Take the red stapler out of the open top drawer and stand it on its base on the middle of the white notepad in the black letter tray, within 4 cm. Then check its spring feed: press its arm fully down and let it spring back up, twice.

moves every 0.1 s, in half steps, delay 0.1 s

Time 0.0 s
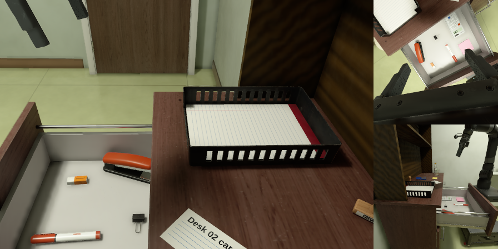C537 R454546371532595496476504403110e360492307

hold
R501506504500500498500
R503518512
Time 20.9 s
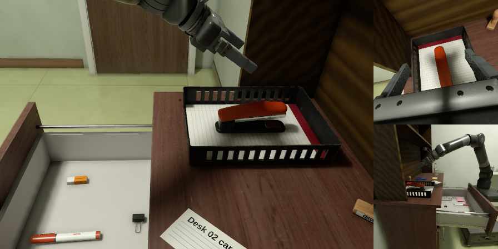C537 R537570405582557506507500400110e411514343

hold
hold
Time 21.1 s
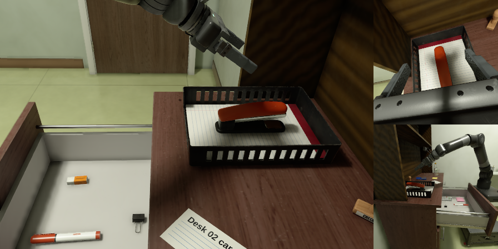C537 R537570405582557506507500400110e411514343

hold
hold
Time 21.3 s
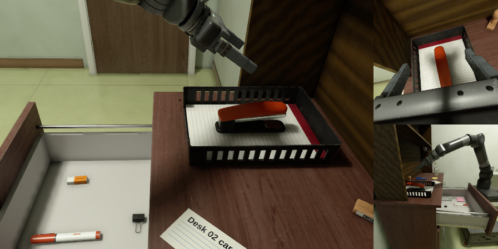C537 R537570405582557506507500400110e411514343

hold
hold
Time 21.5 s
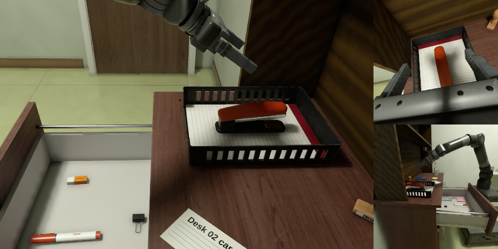C537 R537570405582557506507500400110e411514343

done
